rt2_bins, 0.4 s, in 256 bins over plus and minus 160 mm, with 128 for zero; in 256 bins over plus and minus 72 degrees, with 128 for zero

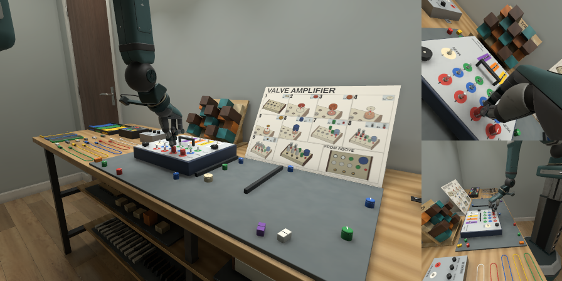R 543 -122 97, 8 -2 -100, 96 -27 8, 0, tips 15 40 125, 16 53 126, 6 43 74. Base. Camera -104 -406 266, 94 23 -23, 24 -97 -1

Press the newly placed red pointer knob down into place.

0 128 128 120 128 128 128 255 128 130 127 129 126 127 128 128 125 128 128 128
